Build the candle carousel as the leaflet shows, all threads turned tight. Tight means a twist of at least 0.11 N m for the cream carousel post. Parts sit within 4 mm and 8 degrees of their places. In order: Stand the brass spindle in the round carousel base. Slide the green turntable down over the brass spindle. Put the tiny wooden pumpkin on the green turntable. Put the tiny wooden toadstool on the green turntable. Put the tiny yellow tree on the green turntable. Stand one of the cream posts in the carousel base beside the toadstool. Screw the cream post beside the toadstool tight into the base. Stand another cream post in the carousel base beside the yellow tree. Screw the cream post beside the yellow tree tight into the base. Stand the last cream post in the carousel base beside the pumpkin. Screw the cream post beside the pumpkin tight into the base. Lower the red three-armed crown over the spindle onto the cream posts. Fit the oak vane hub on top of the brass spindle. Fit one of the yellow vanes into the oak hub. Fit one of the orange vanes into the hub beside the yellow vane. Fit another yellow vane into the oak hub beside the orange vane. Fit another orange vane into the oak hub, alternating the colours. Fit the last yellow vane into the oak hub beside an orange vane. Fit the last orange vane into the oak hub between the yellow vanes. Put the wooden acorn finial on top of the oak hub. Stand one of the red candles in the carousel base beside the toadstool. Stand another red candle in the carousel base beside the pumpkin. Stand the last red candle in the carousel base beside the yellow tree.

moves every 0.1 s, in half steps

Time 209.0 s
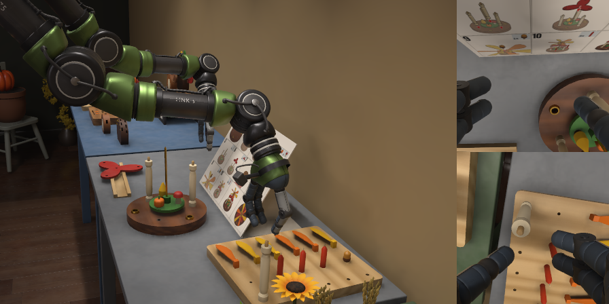C519 R523627492500600500439500579034t500474645i512525647m488525647e429551492 L488630644500600497519497402075t500547645i512454647m488455647e411555620

hold
R497500493
hold
hold
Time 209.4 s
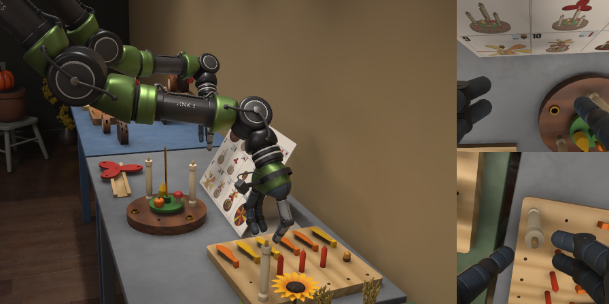C519 R524629490500600500438500578034t500474645i512525647m488525647e429551490 L488630644500600497519497402075t500547645i512454647m488455647e411555620

hold
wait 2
R498496500
hold
hold
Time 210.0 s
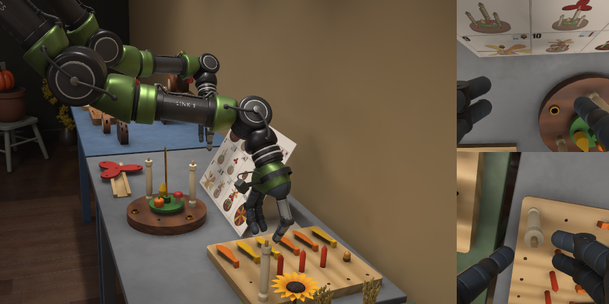C519 R524629490500600500438500578034t500474645i512525647m488525647e429551490 L488630644500600497519497402075t500547645i512454647m488455647e411555620

hold
R498512498
R498528498
R496536497
